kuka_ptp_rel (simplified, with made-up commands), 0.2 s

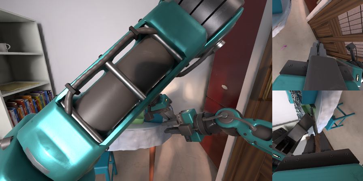R joints 90 -8 -93 62 -50 35 45, 450 287 128, -7 86 -50, 4 -50 -87, 19. L joints 134 -16 133 112 99 71 105, 506 302 137, 59 -36 -72, 8 -86 50, 10. Torso joints 21. Camera 101 71 401, 62 72 -29, 76 -65 0

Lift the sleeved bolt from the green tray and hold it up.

R: PTP_REL {A1 0.01, A2 0.02, A3 -0.01, A4 0.05, A5 0.00, A6 -0.02, A7 0.02}
L: PTP_REL {A1 0.60, A2 -0.26, A3 -0.21, A4 1.53, A5 -0.06, A6 0.40, A7 -0.95}
L: GRIP(7.1)
